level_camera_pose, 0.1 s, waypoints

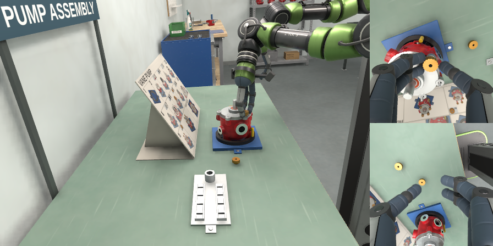R 260 308 1092, 0 100 0, 93 0 -36, 30, tips 0 -24 146, 12 23 147, -12 23 146. L 161 342 813, -1 100 0, -48 0 -88, 22, tips 0 21 145, 12 -17 147, -12 -18 147. Base. Camera 1319, -4 41 91, 100 9 0
R565577523500600500593500464030t500500500i500500500m500500500 L540585453499600500452500412022t500500500i500500500m500500500 B500500500

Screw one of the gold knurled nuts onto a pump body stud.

L540585453500600500436500423016t500497500i500502499m500503500
